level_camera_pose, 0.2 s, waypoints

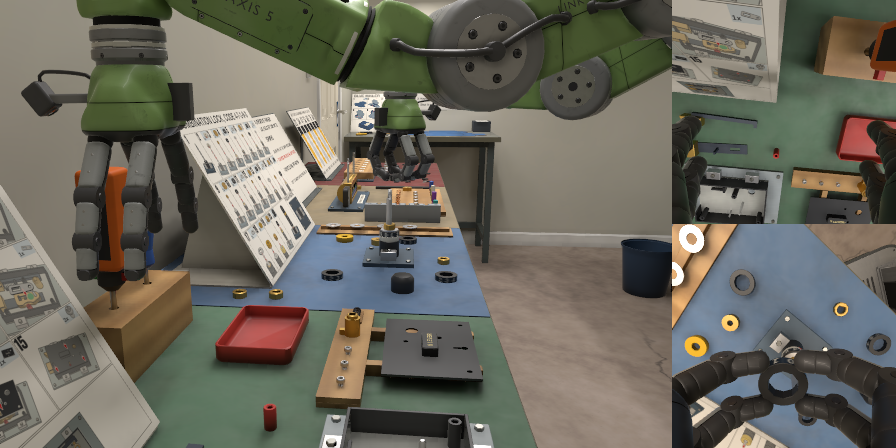R 114 167 1048, 0 100 0, 55 0 -83, 16, tips 19 -17 130, 18 15 130, -18 16 130, -18 -16 131. L -169 129 497, 0 100 0, 4 0 100, 126, tips 18 74 147, 18 -74 147, -18 -74 147, -18 74 147. Base. Camera 306, 0 23 97, 100 1 0
R529542512500600500555500417016t500500500i500500500m500500500r500500500 L458532374500600500504500600126t500500500i500500500m500500500r500500500 B500500500

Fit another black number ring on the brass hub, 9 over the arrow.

R525541507500600500573500432012t500501500i500497499m500497498r500505498
